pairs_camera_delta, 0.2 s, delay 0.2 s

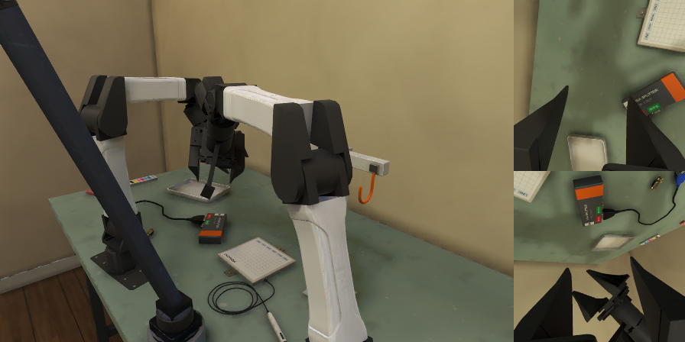R -102 18 814, -18 45 87, -98 -7 -16, 75. L -60 -26 962, 50 79 35, -68 61 -41, 75. Camera 506, 0 -94 -33

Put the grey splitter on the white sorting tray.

R: position x=+15 y=-73 z=-73 rotation rx=+4.8 ry=-5.5 rz=+1.7 | L: position x=-31 y=+60 z=-18 rotation rx=+10.2 ry=+10.9 rz=+23.6
